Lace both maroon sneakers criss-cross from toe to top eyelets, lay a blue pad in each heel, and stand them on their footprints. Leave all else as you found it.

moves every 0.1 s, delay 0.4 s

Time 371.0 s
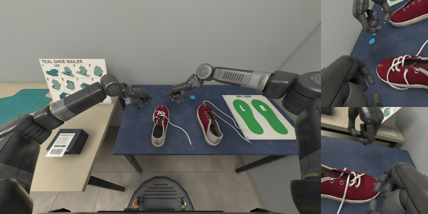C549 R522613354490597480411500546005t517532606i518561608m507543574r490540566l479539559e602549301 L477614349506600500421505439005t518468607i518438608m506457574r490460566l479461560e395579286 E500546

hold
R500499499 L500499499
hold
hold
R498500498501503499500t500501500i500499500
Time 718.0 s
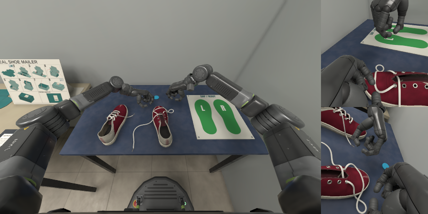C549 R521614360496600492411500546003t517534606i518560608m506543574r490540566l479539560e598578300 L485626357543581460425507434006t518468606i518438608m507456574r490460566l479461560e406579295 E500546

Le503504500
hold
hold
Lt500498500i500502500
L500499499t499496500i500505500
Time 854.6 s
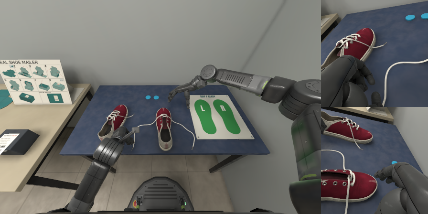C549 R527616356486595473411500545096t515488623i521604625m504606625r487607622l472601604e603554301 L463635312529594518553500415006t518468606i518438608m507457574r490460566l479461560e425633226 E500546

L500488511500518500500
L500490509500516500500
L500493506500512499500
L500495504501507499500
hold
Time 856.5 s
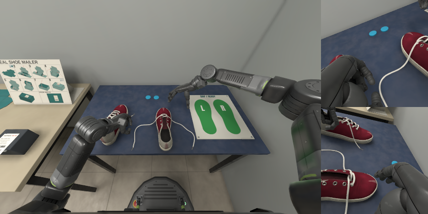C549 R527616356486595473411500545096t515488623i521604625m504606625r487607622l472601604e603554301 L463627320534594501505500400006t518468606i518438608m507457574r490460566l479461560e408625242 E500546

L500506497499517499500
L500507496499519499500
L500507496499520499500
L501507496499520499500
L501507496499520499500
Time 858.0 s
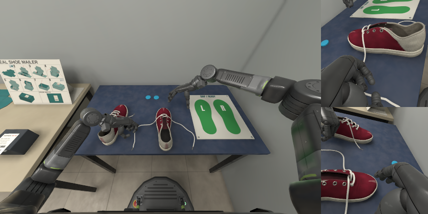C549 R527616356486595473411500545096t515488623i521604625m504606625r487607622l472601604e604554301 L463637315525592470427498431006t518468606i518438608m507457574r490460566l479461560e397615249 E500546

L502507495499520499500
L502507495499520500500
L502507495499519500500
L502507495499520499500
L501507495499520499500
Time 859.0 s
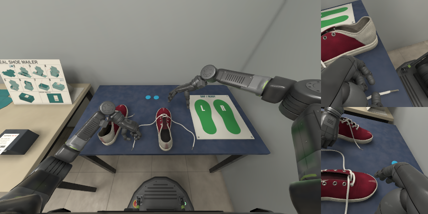C549 R527616356486595473411500545096t515488623i521604625m504606625r487607622l472601604e604554301 L464645311502590457400499494006t518468606i518438608m507457574r490460566l479461560e404614265 E500546

L500501498500504500500e497493507
L500500499500503500500
hold
hold
hold
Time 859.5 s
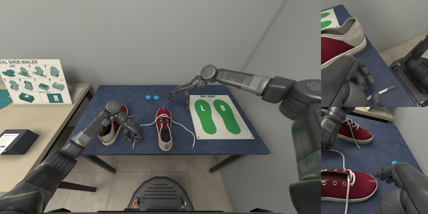C549 R527616356486595473411500545096t515488623i521604625m504606625r487607622l472601604e604554301 L464647310495590457401500511006t518468606i518438608m507457574r490460566l479461560e406613269 E500546

L500508499
L500516499499500500500
L500517499
L500511499
L500505499
hold
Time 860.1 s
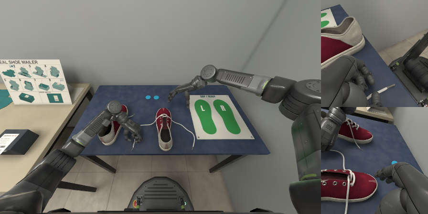C549 R527616356486595473411500545096t515488623i521604625m504606625r487607622l472601604e604554301 L464649310494590457401500513006t518468606i518438608m507457574r490460566l479461560e406612270 E500546

hold
Lt500497500i500502500
Lt500495500i501505500
hold
Li500504500
Li500504500
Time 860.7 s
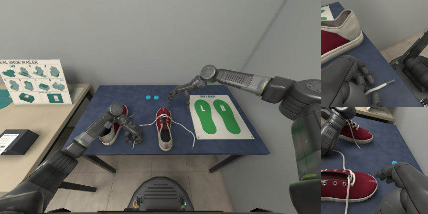C549 R527616356486595473411500545096t515488623i521604625m504606625r487607622l472601604e603554301 L464653310494590456401500513006t518468606i518438608m507457574r490460566l479461560e407613270 E500546

Li500504501
Lt499498501i500504501
Li500504500
Lt499496500
hold
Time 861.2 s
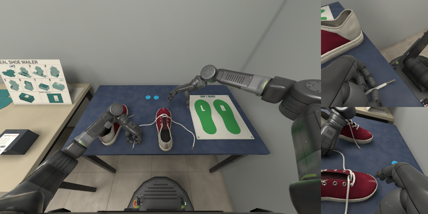C549 R527616356486595473411500545096t515488623i521604625m504606625r487607622l472601604e603554301 L464653310494590456401500513000t518463606i519444607m507456574r490460566l479461560e407613270 E500546

Lt500496500i501505499
Lt500496500
Lt500500499i500501499
Lt500496498i501504497m500500499r500500499l500500499
Lt500495497i501505496m500500497r500500497l500500497
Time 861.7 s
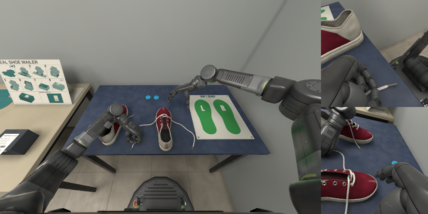C549 R527616356486595473411500545096t515488623i521604625m504606625r487607622l472601604e604554301 L464653310494590456401500513000t518461606i519448608m507456574r490460566l479461560e407613270 E500546

Li501505497l501500497
Lm500500497r500500497
Lm500500497r500500497l501499498
Lm500500497l500500498
Lm500500497r500500497l500500498
R500499499499500500500 L500493499500499500500m500500497l500500498
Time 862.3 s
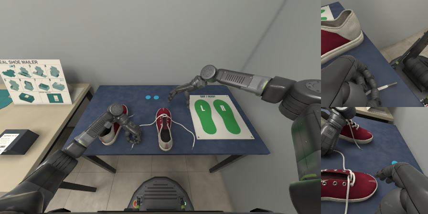C549 R527616356486595473411500545096t515488623i521604625m504606625r487607622l472601604e603554301 L464653310494590456401500513000t518461606i520448608m507456571r490460563l479461557e407613270 E500546

R501498499 L500481499501498500500m500500497r500499498
R501498499499501500500 L501473501502494501500m500499498l500499499
L503475503504488502500t500497498i501504498m500499500r499498499
L505481505505484503500m500500502r499499500l500499500
L505486505506482504500i500504498r500500501l500500501
L505487505506482504500
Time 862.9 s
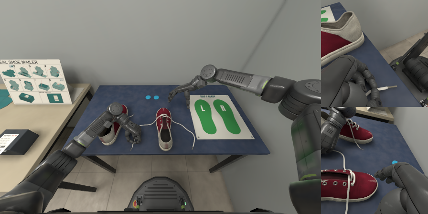C549 R527616355486595472411500545096t515488623i521604625m504606625r487607622l472601604e603554301 L464651310495590456401500512000t518461607i519448608m507456566r490460559l479460554e406612270 E500546

L505488505507482504500i500503498m500500501r500500501
L505488506507482504500r500500501
L505488506506482504500l501500501
L505488505506482504500
L505489505506482504500
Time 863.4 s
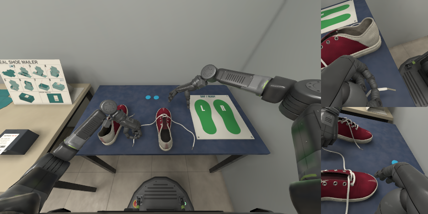C549 R527615356486595472411500546096t515488623i521604625m504606625r487607622l472601604e604554301 L466641312500593464401494486000t518461607i519449608m507456567r490459559l478460554e402611266 E500546

L505489505507482503500
L505488505507482503500
L506488505506482504500
L506488505506482504500
L506489505506482504500
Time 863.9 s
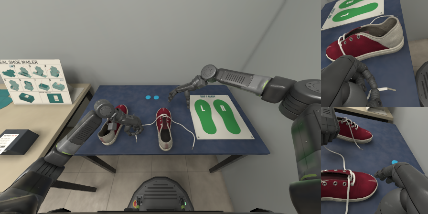C549 R527615356486595472411500546096t515488623i521604625m504606625r487607622l472601604e604554301 L469636316503597474411490455000t518461607i519449608m507456568r490459560l479460555e399611263 E500546

L506489505506482505500
L507489506506482505500
L507488507506482504500
L508488508507482504500
L510489510507482504500
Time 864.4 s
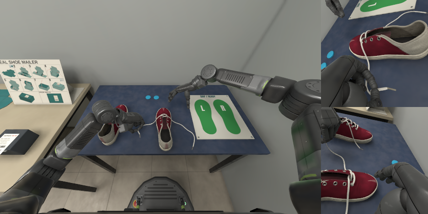C549 R527615356486595472411500546096t515488623i521604625m504606625r487607622l472601604e603554301 L471631320502599486431492429000t518461607i519449608m507456568r490459560l479460555e400612262 E500546

L514490515506482504500
L518491522506483504500
L524495529505487503500
L529500536503493502500
L528503535
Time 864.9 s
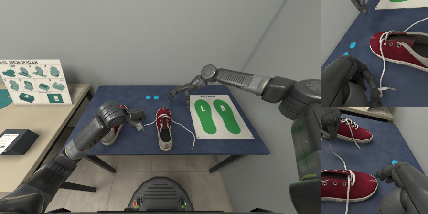C549 R527615356486595472411500546096t515488623i521604625m504606625r487607622l472601604e603554301 L475626324498600497457496410000t518461607i519449608m507456568r490459560l479460555e408615267 E500546

L523503529
L514502518t500496498
L506501508t500495498i501504497r500500499l500500499
Lt500496498m500500499
Li500503498
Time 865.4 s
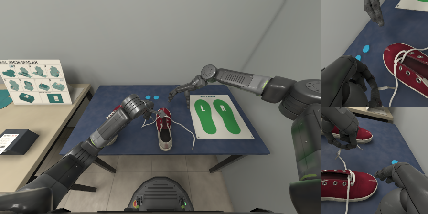C549 R527616356486595472411500546096t515488623i521604625m504606625r487607622l472601604e603554301 L486624340493600502475500403000t518461607i519449608m507456568r490459560l479460555e424614280 E500546

Lm499500500
Lm500500501r500500501l500500501
hold
L498499499
R499499498
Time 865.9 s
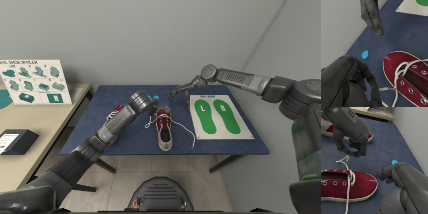C549 R527615355486595472411500546096t515488623i521604625m504606625r487607622l472601604e603554301 L490625345493600502474500403000t518461607i520449608m507456567r490459560l479460554e428613283 E500546

hold
hold
hold
hold
L500498499500496499500
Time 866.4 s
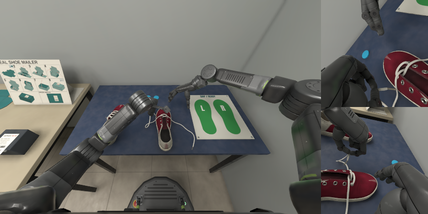C549 R527615355486595472411500546096t515488623i521604625m504606625r487607622l472601604e603554301 L490625345493600502474500403000t518461607i519448608m507456568r490459561l478460555e428613282 E500546

L501498498500491499500
L502498498500487499500
R500499499 L502498497500485499500
L502498498500484499500e510497507
L502498498499485499500e505492510
L501498499500488500500e502491510
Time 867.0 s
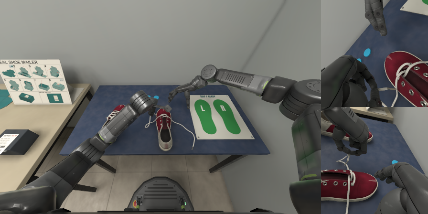C549 R527615355486595472411500546096t515488623i521604625m504606625r487607622l472601604e604554301 L490625345494600502482500402000t518461607i519448608m507456568r490459561l478460555e429614282 E500546

L501498498500492500500
L500499498500496500500e500497504
hold
hold
hold
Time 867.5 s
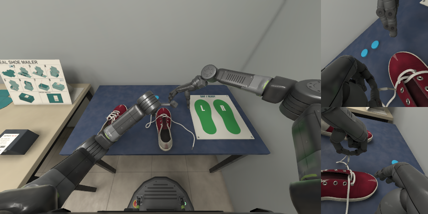C549 R527615355486595472411500546096t515488623i521604625m504606625r487607622l472601604e603554300 L491625344495600500506500400000t518461607i519448608m507456568r490459561l478460555e433612285 E500546

hold
L501501498e499498501
L502503498e497497502
L501503498e497498502
hold
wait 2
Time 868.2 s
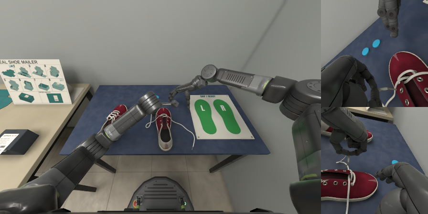C549 R527615355486595472411500546096t515488623i521604625m504606625r487607622l472601604e603554300 L492625344496600499508500400000t518461607i519448608m507456568r490459561l478460555e433611286 E500546

hold
hold
L501500499
L503501499
L504502498
